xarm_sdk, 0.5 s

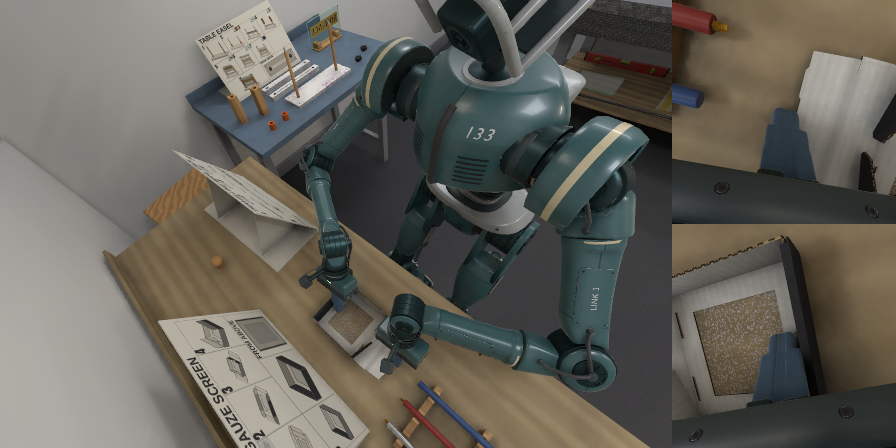R 446 -27 16, 31 26 -91, 16 -96 -22, 0. L 418 174 15, 24 12 -96, 17 -98 -7, 0. Base. Camera 526 289 846, -24 -53 -81, -78 60 -16
right.set_servo_cartesian([445.5, -27.1, 16.3, -166.3, -20.1, 4.4])
right.set_gripper_position(0)
left.set_servo_cartesian([418.0, 173.7, 14.6, -175.6, -14.8, 8.9])
left.set_gripper_position(0)
base.move(0.0, 0.0, 0.0)

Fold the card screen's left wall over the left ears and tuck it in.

right.set_servo_cartesian([444.5, -27.1, 2.8, -166.4, -19.4, 4.5])
left.set_servo_cartesian([419.5, 159.0, 25.3, -191.8, -15.1, 13.9])
left.set_gripper_position(2)
